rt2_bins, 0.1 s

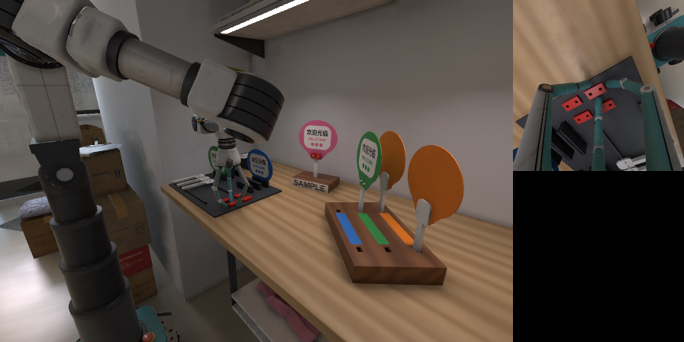R 433 -132 839, 0 0 -100, -48 88 0, 35, tips 0 -23 199, 21 12 199, -20 12 199. Base. Camera 5 -786 1209, 61 73 -31, 76 -65 -4

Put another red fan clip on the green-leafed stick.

0 128 128 128 128 128 128 206 128 130 128 127 127 128 129 127 128 128 128 128
